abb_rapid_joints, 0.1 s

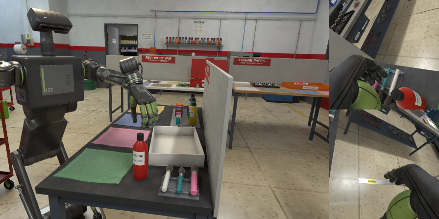R joints 66 95 -37 125 -91 81 -148, 369 -387 303, 0 0 -100, 100 0 0, 96, tips 15 -12 123, 21 106 124, 4 106 125, -13 107 122, -28 104 102. L joints 80 10 -59 67 47 -80 33, 645 17 226, 1 -1 -100, -97 25 -1, 53, tips 15 -13 125, 21 -81 125, 4 -81 125, -12 -82 122, -27 -84 110. Torso joints 441. Base. Camera 1190 -540 481, -59 76 -25, 78 62 4
T_ROB_R: MoveAbsJ [66.4,95.2,-37.0,124.8,-90.6,81.2,-148.1], vmax, fine, tool0;
T_ROB_R: g_MoveTo 96.0;
T_ROB_R: Set_thumb [15.0,-12.0,123.1];
T_ROB_R: Set_index [21.1,105.6,124.2];
T_ROB_R: Set_middle [4.0,106.3,125.3];
T_ROB_R: Set_ring [-12.5,106.7,121.6];
T_ROB_R: Set_little [-28.1,104.4,102.2];
T_ROB_L: MoveAbsJ [80.3,10.2,-59.0,67.0,47.5,-80.4,33.0], vmax, fine, tool0;
T_ROB_L: g_MoveTo 53.4;
T_ROB_L: Set_thumb [15.2,-12.8,124.5];
T_ROB_L: Set_index [21.2,-80.9,125.4];
T_ROB_L: Set_middle [3.8,-81.4,125.4];
T_ROB_L: Set_ring [-12.1,-81.9,121.9];
T_ROB_L: Set_little [-27.3,-84.3,109.6];
Set_torso [441.4];
Set_base [0.0,0.0,0.0];

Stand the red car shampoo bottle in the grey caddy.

T_ROB_R: Set_thumb [14.9,-12.0,123.1];
T_ROB_L: MoveAbsJ [79.0,10.4,-59.3,67.3,46.8,-79.4,33.1], vmax, fine, tool0;
T_ROB_L: g_MoveTo 53.7;
T_ROB_L: Set_thumb [15.3,-12.9,124.5];
T_ROB_L: Set_index [20.4,-81.4,125.3];
T_ROB_L: Set_middle [3.7,-80.8,125.4];
T_ROB_L: Set_ring [-12.1,-81.7,121.9];
T_ROB_L: Set_little [-27.3,-84.7,109.6];
